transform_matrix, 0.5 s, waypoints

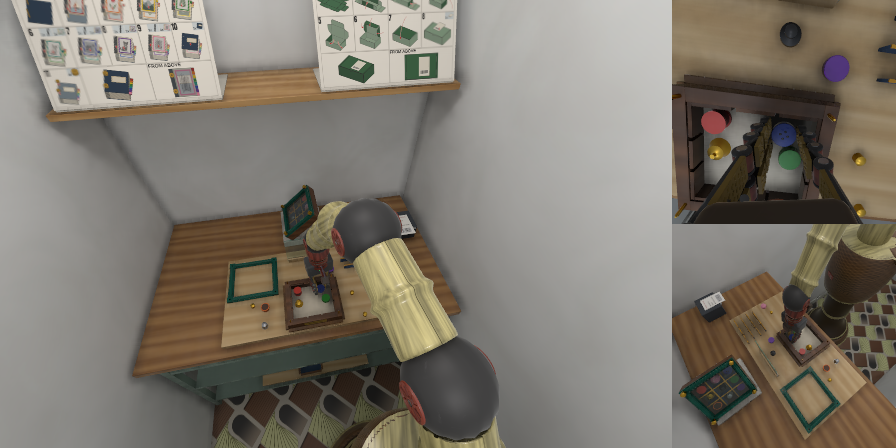R 571 324 59, -1 0 -100, 47 -88 0, 31. Base. Camera 58 206 988, 67 8 -74, 12 -99 0
matrix: 0.885 0.466 -0.006 0.571 0.466 -0.885 -0.001 0.324 -0.006 -0.002 -1.000 0.059; gripper: 0.031
base: 0.000 0.000 0.000

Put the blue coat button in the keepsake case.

matrix: 0.885 0.466 -0.005 0.571 0.466 -0.885 0.000 0.323 -0.005 -0.002 -1.000 0.051; gripper: 0.046
